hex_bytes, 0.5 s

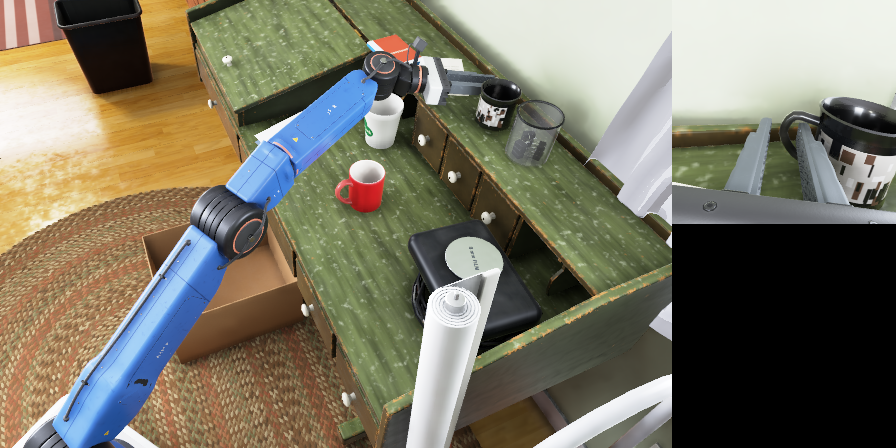R 381 729 1088, 99 11 6, 6 0 -100, 28. Camera 1732, 1 75 66, 100 -2 0

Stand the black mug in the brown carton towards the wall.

8468048777FF800800C80
